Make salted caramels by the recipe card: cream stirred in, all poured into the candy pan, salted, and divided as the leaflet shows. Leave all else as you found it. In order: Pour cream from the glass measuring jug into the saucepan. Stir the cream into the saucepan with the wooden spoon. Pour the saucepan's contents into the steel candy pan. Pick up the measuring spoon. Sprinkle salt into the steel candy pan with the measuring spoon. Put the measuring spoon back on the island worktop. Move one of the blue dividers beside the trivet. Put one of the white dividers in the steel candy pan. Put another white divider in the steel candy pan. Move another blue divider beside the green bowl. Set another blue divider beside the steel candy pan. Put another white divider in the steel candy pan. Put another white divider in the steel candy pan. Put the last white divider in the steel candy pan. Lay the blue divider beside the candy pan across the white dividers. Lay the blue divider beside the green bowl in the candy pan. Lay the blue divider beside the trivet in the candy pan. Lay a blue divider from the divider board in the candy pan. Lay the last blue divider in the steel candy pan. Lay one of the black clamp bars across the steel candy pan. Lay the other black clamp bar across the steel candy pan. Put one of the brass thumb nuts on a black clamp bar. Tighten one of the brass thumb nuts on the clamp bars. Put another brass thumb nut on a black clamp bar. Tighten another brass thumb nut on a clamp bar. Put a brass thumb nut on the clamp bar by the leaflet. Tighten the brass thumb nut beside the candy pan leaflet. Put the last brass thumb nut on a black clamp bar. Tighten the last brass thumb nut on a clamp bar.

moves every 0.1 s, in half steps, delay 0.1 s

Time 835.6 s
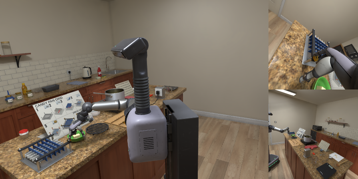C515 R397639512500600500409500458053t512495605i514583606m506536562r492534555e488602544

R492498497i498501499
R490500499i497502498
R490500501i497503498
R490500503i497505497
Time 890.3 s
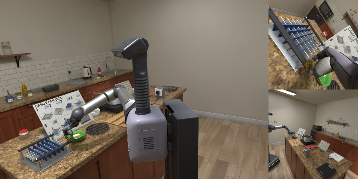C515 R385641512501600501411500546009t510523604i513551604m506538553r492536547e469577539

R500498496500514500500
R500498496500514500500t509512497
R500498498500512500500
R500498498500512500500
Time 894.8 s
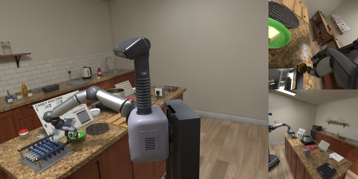C515 R392640509502600500597498526011t510525603i513560605m505537562r492534556e435569505

Rt515466500
R479506504t514466499e495496487
Rt512465499
hold
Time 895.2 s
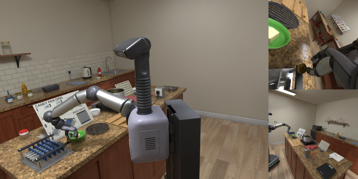C515 R392640509502600500597498526013t509523604i513560605m505537562r492534556e435569505

Rt513465498
hold
Rt503498499
Rt494522501
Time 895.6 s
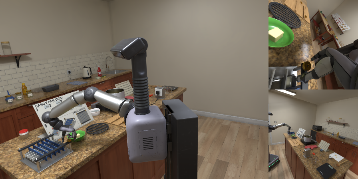C515 R389641510502600500597498526045t521491603i513560605m505537562r492534556e434569503

Rt492526501
R508494497
R508494499t498510499
Rt499511499
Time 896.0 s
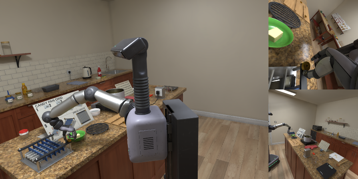C515 R389641509501600500597499525025t513511605i513560605m505537562r492534556e434568503

Rt500511499
R508496499t500512499
Rt501514499
Rt502515498
R508498501500498500500t502516498
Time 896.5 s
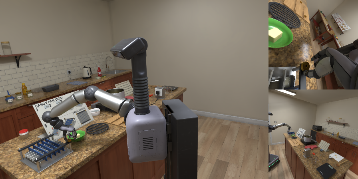C515 R390640509501600500597499525023t511513605i513560605m505537562r492534556e435567504

R506498501500480500500
R502498502500454500500t502517497
R504496498500502500500t502517497
Rt502517497
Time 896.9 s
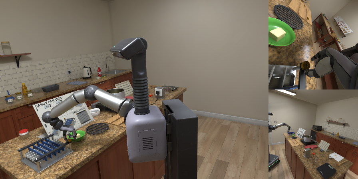C515 R389640509501600500593499536021t512515605i513560605m505537562r492534556e435566503

Rt502516497
hold
Rt503515496
R510498501500502500500
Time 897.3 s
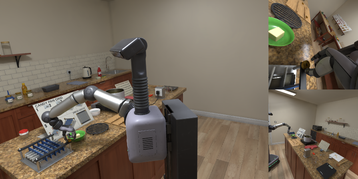C515 R389640509501600500596499528018t511518605i513560605m505537562r492534556e435567503

R510498503500514500500t504515496e497498492
R512498503500530500500t504515496e491492473
R510496503502542498500t504516496e485494456
R510496503502546498500e483498452
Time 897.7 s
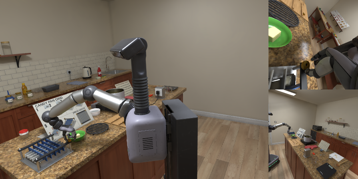C515 R389641509500600500598500518019t510517604i513560605m505537562r492534556e434566501

R510496505502548500500t506517496e483502454
R509496507500546500500t508517496e483508454
R509496507500534500500e487508466
Rt511517496e492508483
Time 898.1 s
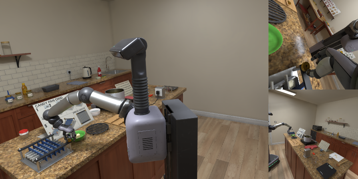C515 R389641508501600500599499490018t506518604i513560605m505537562r492534556e431566492

R509496507502508500500t513517497
Rt514517497
Rt515517496
R511496509500502500500t512515498i500499501
